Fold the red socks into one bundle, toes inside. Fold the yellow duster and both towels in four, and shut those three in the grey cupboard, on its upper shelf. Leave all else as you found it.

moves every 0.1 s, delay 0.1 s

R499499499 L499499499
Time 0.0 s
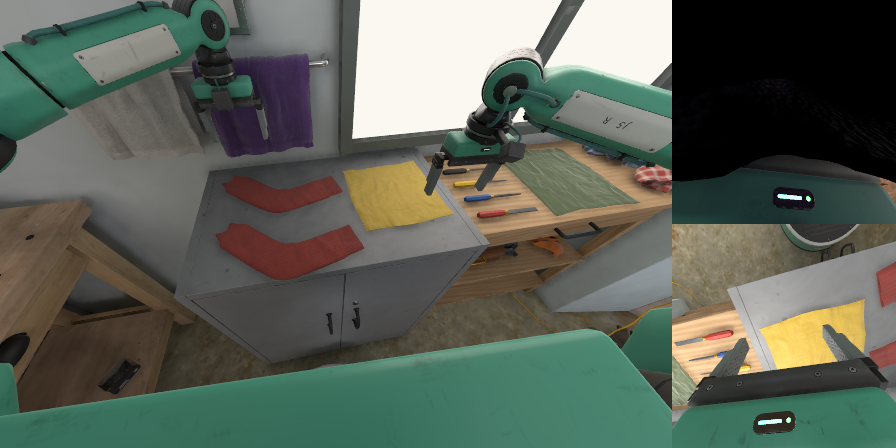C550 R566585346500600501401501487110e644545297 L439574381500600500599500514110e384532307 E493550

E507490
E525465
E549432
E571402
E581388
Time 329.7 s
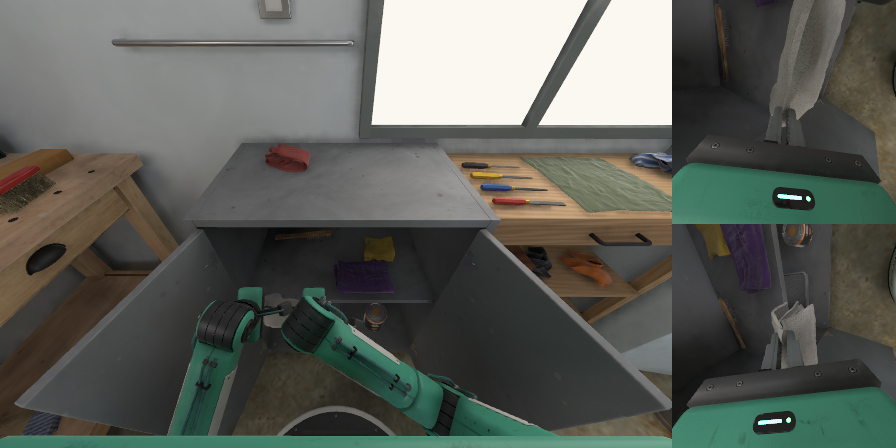C542 R488644326500582557500557418009e559652269 L452645326500582558500558418007e426658227 E500542

R500513499e497518504 L500513500e502521506
R500510500e498514503 L500510499e501515505
R501506500e499508501 L500506499e500508502
R501503499e500503500 L500503500e500503500
hold
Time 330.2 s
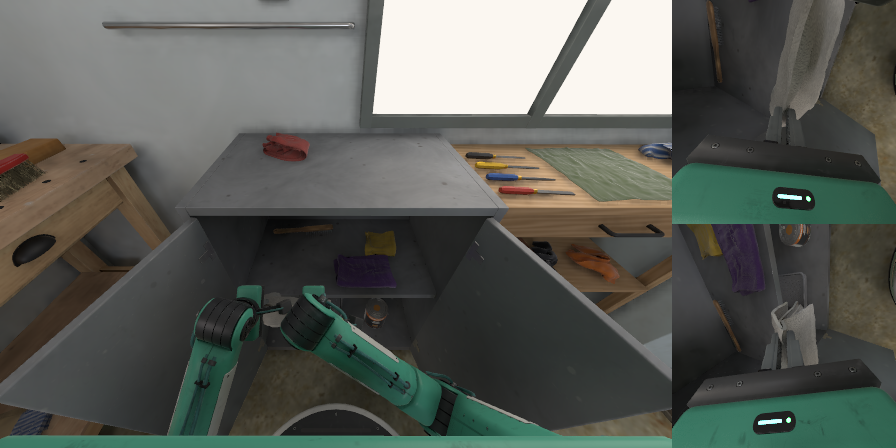C542 R488642326500582557500557418009e558653270 L452643326500582558500558418007e426659229 E500542

hold
L500500499
hold
hold
hold
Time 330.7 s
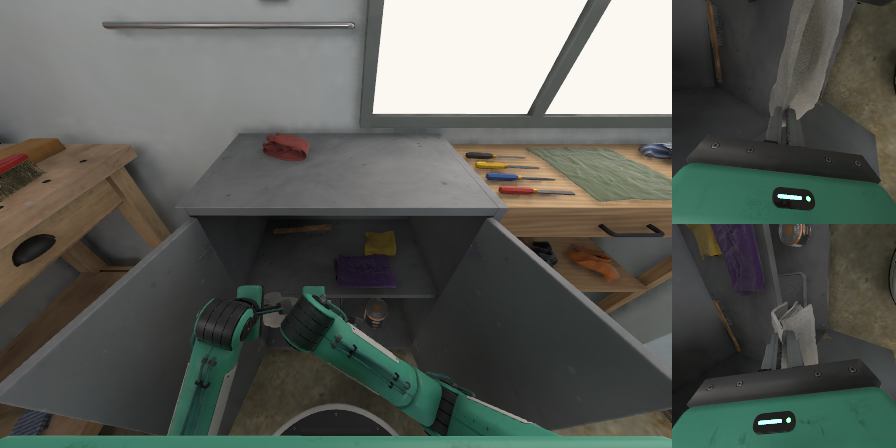C542 R488642326500582557500557418009e558653270 L452644326500582558500558418007e426659229 E500542

hold
hold
hold
hold
hold
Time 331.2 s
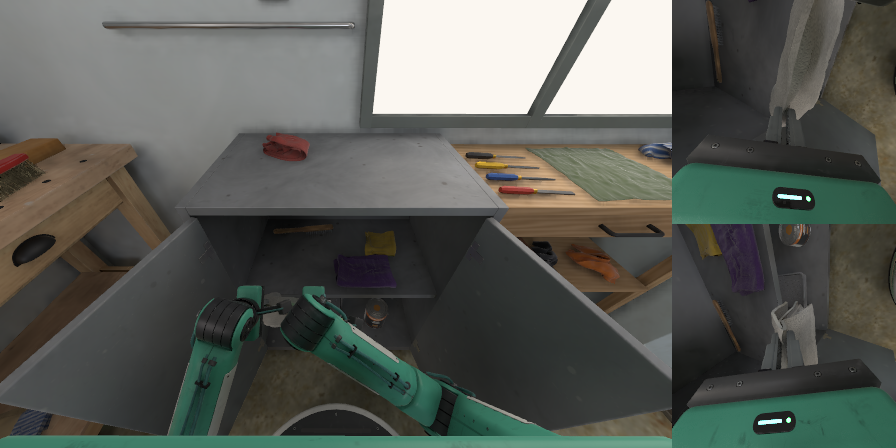C542 R488642326500582557500557418009e558653270 L452644326500582558500558418007e426659229 E500542

hold
hold
hold
R501499510502500500500 L500499510502500500500
R501500522505501500500 L499499522504500500500
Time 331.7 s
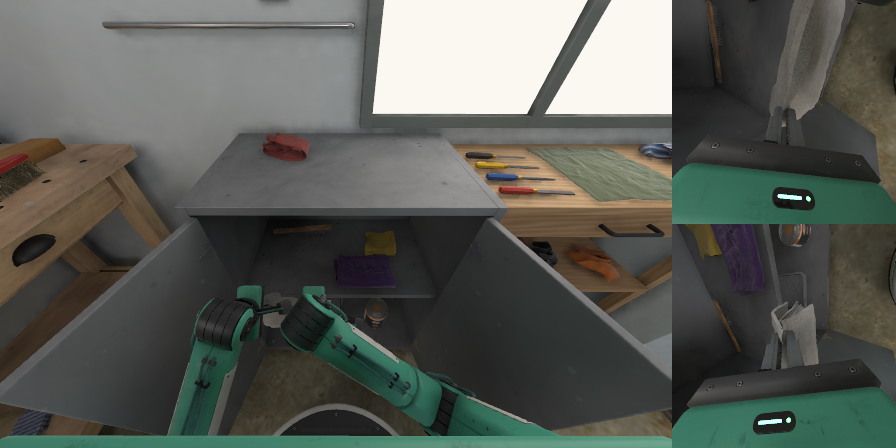C542 R488642326500582557500557418009e558653270 L452644326500582558500558418007e426659229 E500542

R500501534507501500500 L499499534507500501500
R500500542509500500500 L499499541509500501500
R501500546510500500500 L499499545510500500500e501499520
R501500546510500500500 L499499546510500500500e502499521
R501500545509500500500 L499499545508500500500e501498524
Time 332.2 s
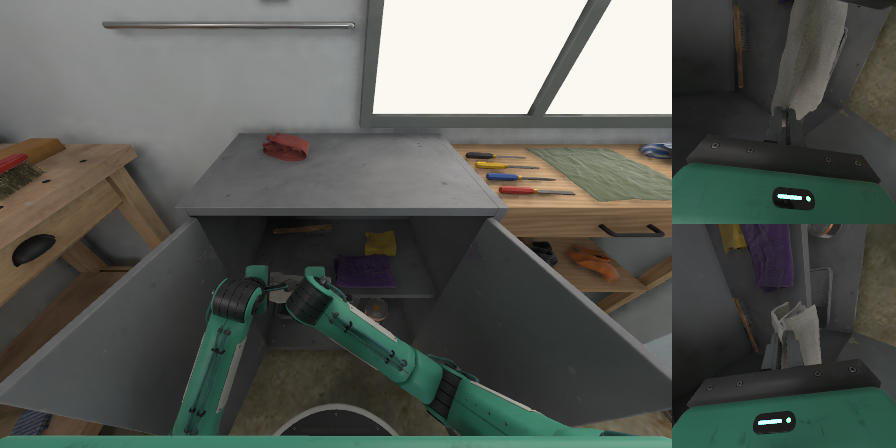C542 R487643347500573568500568427009e561650277 L451644347500573568500568427007e425659238 E500542

R501501545507500500500 L500500544507500500500e501497526
R501502546506500500500 L500501544506500500500e503497527
R501502545506500500500 L500502544506499500500
R501501544505500500500 L500501544505499500500
R501501544504500500500 L500501544505500501500
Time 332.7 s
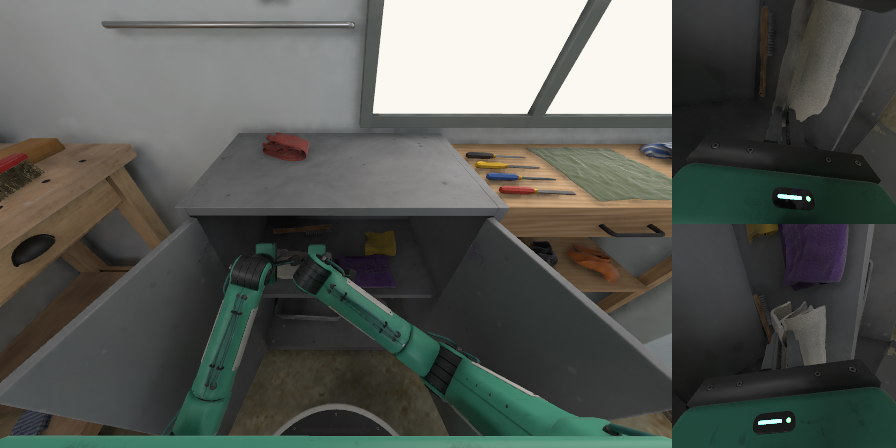C542 R487644371501565576500576435009e562645286 L451645371500566575500575434007e427658252 E500542

R501501545503500500500 L500500545
R502500544503500500500 L500500544502500500500e506490533
R502500544 L501500544e508489533
R501501544 L500500543502500500500e506487533
R501502544 L500502544501500500500e505485534
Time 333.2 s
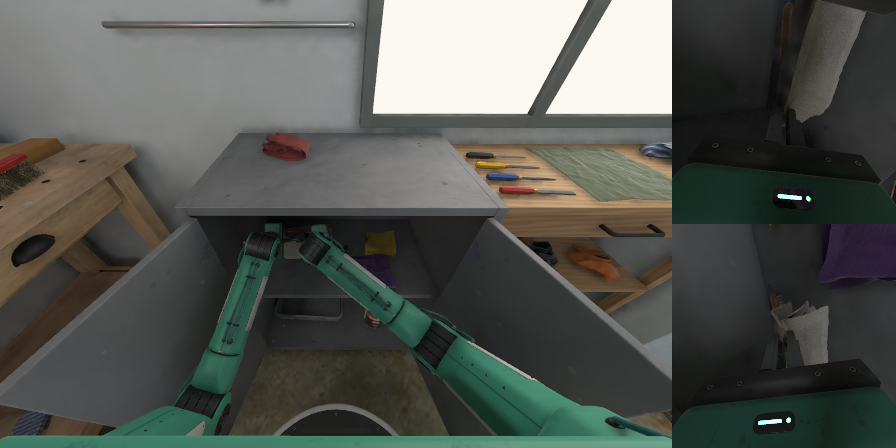C542 R487645395501562578500578438009e559638296 L451646395500563578500578437007e429653269 E500542

R501505539499500501500 L500506539499500500500e506485532
R502512515496500501500 L500512515496500500500
R501517489495500500500 L500517489495500500500
R501513478496500500500 L500514477496500500500
R501507480497500500500 L500506480497500501500
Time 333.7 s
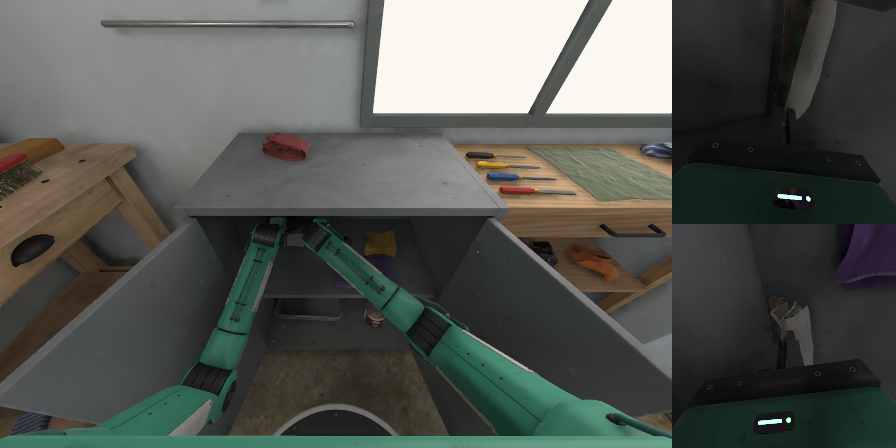C542 R487652403500566575500575434009e555633301 L451653403500567574500574433007e430649278 E500542

R501502489 L500502489
hold
hold
hold
L500499499
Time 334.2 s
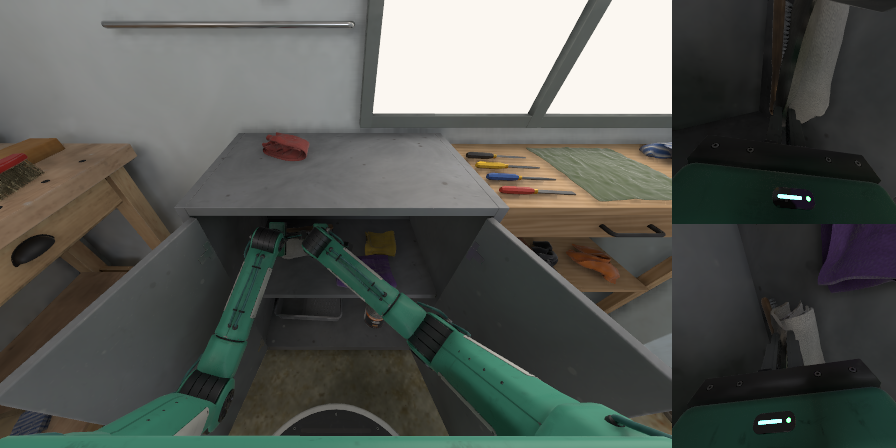C542 R488653399500568573500573432009e556635299 L451654399500568573499573432007e430650275 E500542

hold
hold
hold
hold
hold
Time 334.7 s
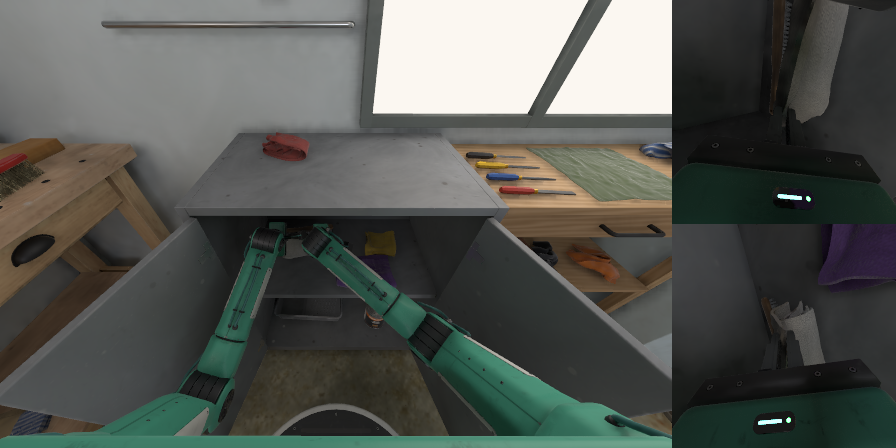C542 R488653399500568573500573432009e556635299 L451654399500568573499573432007e430651275 E500542

hold
hold
hold
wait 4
R500499492 L499499492
R500499484499500500500 L499499485499499500500
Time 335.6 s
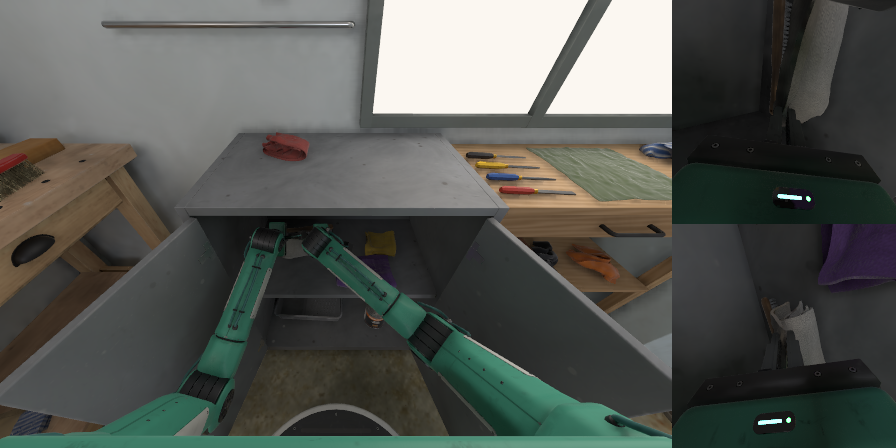C542 R488653399500568573500573432009e556635299 L451654399500568573499573432007e430651275 E500542

R501500478 L500499478
R501501474498500500500 L500500474499500500500
R501506472 L500506473498500500500
R501510474498501499500 L499510474498500500500e500507479
R502513479498501499500 L499513478498500500500
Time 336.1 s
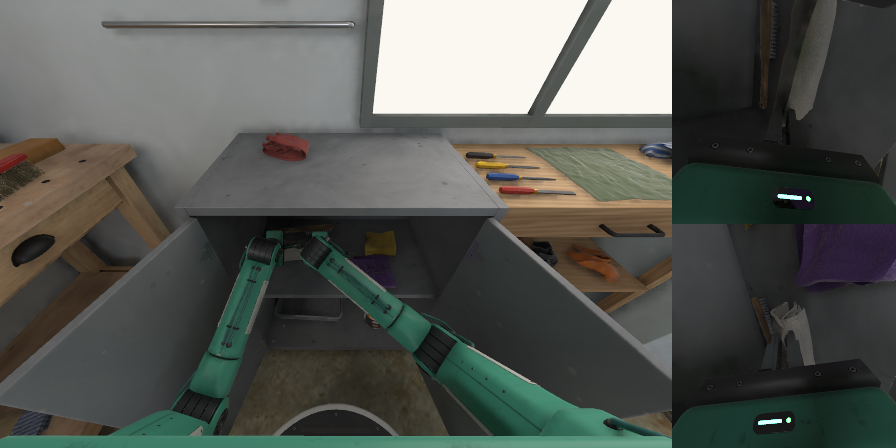C542 R487654388500569572500572431009e559640293 L451655388500570572500572430007e428654266 E500542

R502514483498500500500 L499514483498500500500
R501513487498500500500 L499513488
R501511492 L499511492
R501505496 L499506496
hold
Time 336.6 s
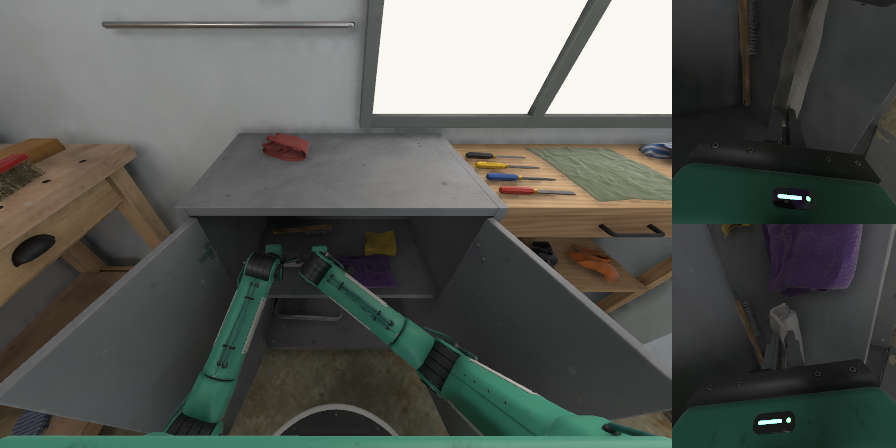C542 R488662380500572570500570428009e561644288 L451663379500571570500570429007e427657257 E500542

hold
hold
R501501494 L499500494
R501502488 L499501488
R502503486 L499503486
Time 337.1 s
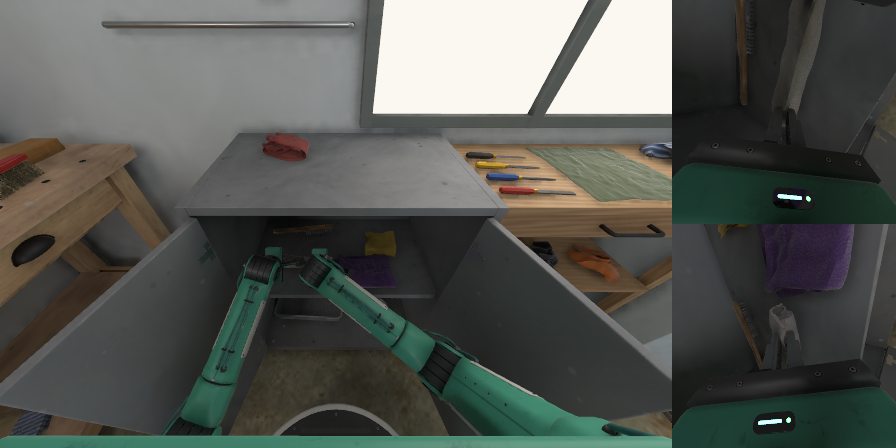C542 R487662378500572570500570428009e561645287 L451663377500572570500570428007e427657256 E500542

R502504487 L499505487
R501507489 L499508489
R502509490 L499508490
R502505494 L499505494
hold
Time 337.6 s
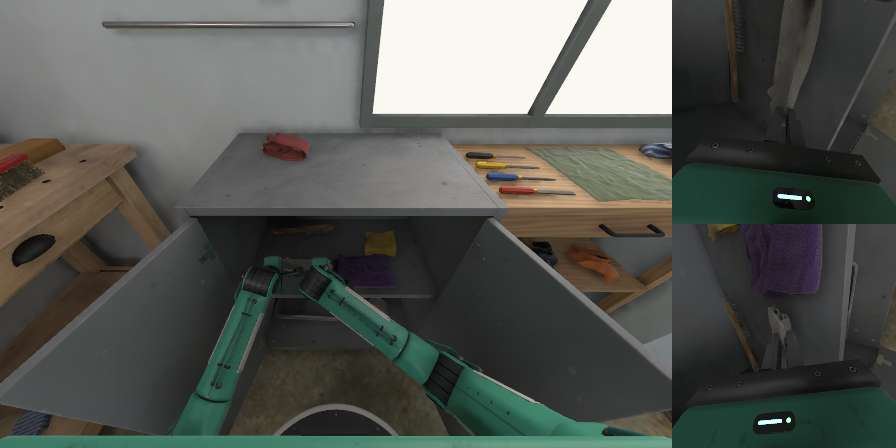C542 R488666371500572570500570428009e563648282 L451667371501571570500570429007e426658249 E500542

L499499500499499501500
hold
hold
R502505498499500500500 L499504498500500500504
R502511495 L499510495499500500500
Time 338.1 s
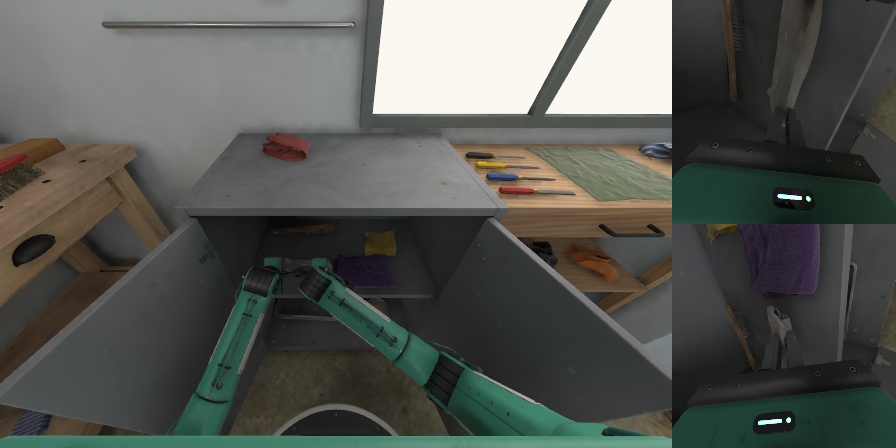C542 R488666371500572570500570428009e563648282 L451667371500572569500569428007e426658249 E500542

R502513495498500500500 L499513495498500501500
R502513496497501499500 L499513496498500501500e503501496
R502514497497501499500 L499513496497500500500
R502513497497500500500 L499513497497499500500
R502507498498500500500 L499508498
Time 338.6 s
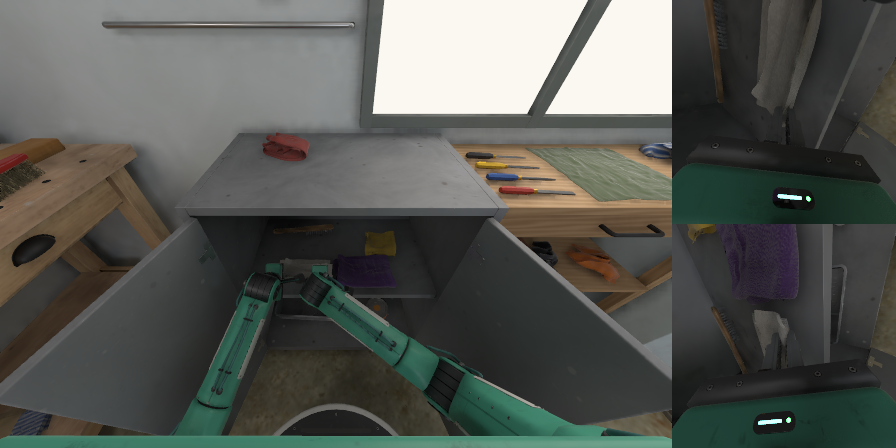C542 R488674369500575567500567425009e563649280 L451675369500575566500566425007e426659246 E500542

hold
L499499500
R502500500
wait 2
R502498503500500500514 L499497503500500501515
R502496505500500500525 L499495505500500501527
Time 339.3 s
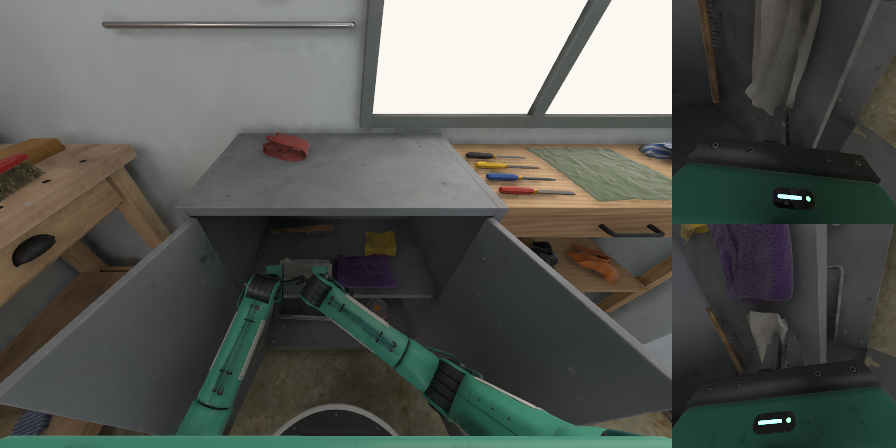C542 R488675369500575566500566425013e563649279 L451676368500575566500566425009e426659246 E500542

R501495505 L500494506
R500495503 L501495503
R499496493 L501496493
R499497482 L500497482
R501496473 L500496474
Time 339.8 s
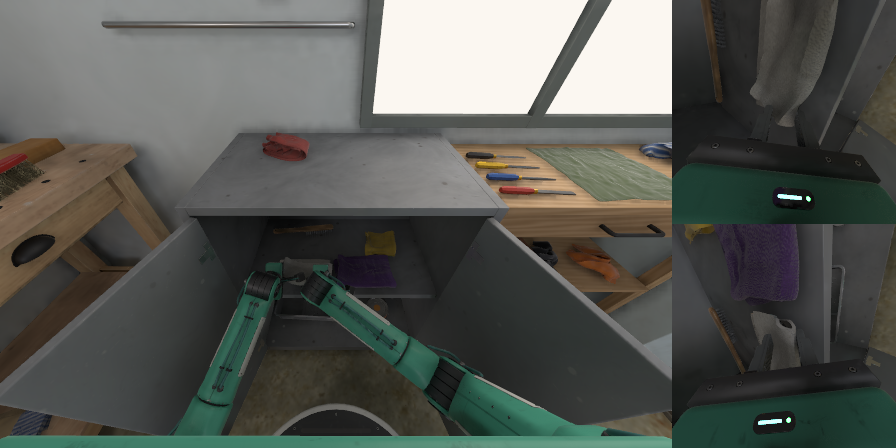C542 R488673368500575566500566425034e563649280 L450674368499576566500566424034e426659247 E500542

R502493470499500499505 L502494470499500500506
R504486471 L503487470e501502480
R506480472498500500504 L504480473498500500500e503501485
R508475477 L506475477498500500503e504501493
R509473482498500500500 L507472482498500500504e505500499
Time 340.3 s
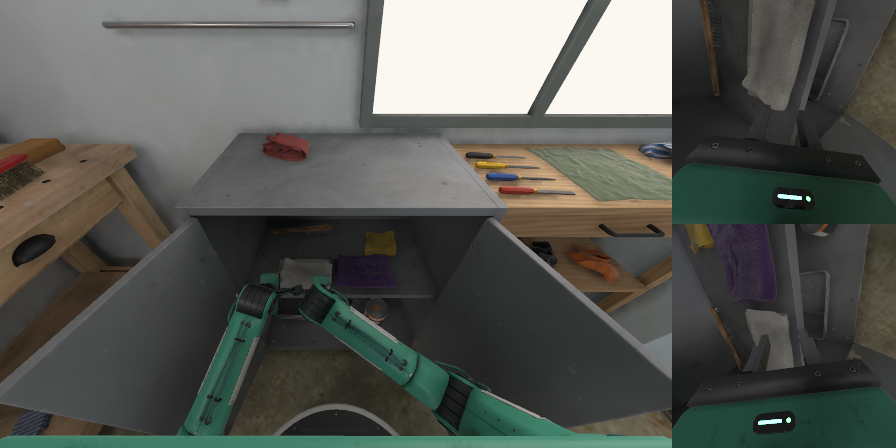C542 R490666353500577564500564423043e566652273 L452667353500577564500564423043e426660236 E500542

R508476487 L506476487e505501503
R506480492 L505481492
R503489496 L502489496
R501496499
hold
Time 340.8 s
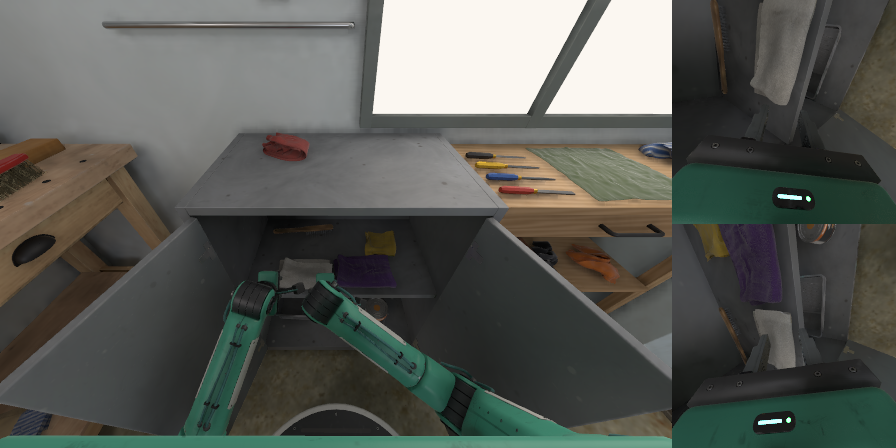C542 R493657348500577563500563423043e568652273 L454658348500578563500563422044e427660237 E500542

hold
L501499499
hold
R499499500
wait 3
B496500500
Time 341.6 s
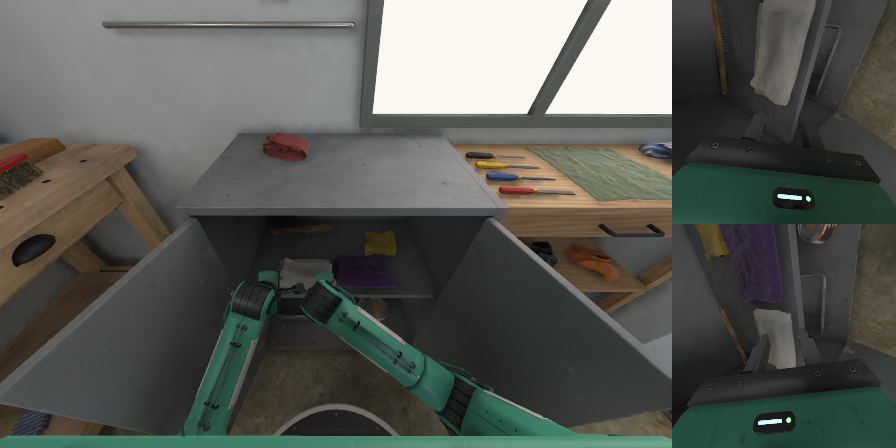C542 R493657348500577563500563423043e567652273 L454658348500578563500563422044e427660237 E500542

B485500500
B470499501
B456499501
B448499501
B446499501
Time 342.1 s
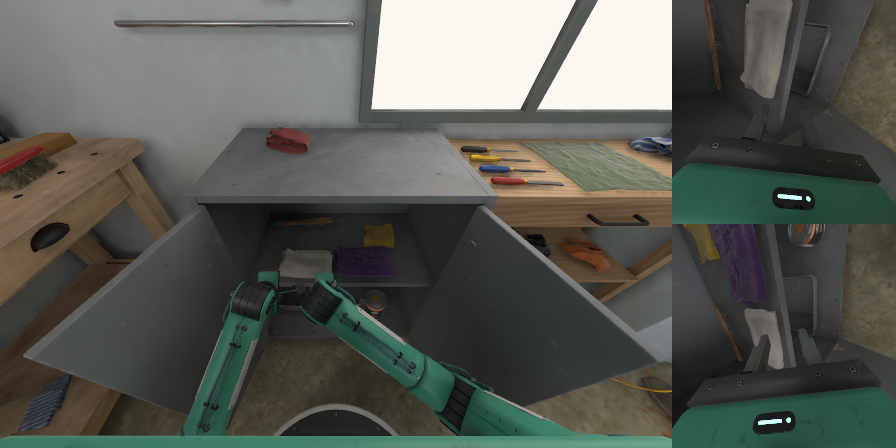C542 R493657348500577563500563423043e567652276 L454658348500578563500563422044e427660239 E500542

B449499501
L500500501 B458499501
B471499501
B487499501
hold
